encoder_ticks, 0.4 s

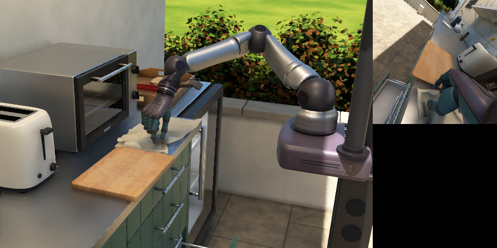R joints 46 70 81 99 -48 46 -39, 525 146 962, 0 3 -100, 21 98 3, 17, tips 15 24 124, 15 70 125, 6 44 74, -10 40 66, -21 39 60. Torso joints 700. Camera 30 1467 1535, 27 -90 -35, -95 -30 3
2567,2847,2973,3171,1506,2575,1599,17,15,24,124,15,70,125,6,44,74,-10,40,66,-21,39,60,700

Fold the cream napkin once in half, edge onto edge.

2556,2882,2987,3146,1520,2629,1520,18,15,24,124,15,70,125,6,44,74,-10,40,66,-21,39,60,700
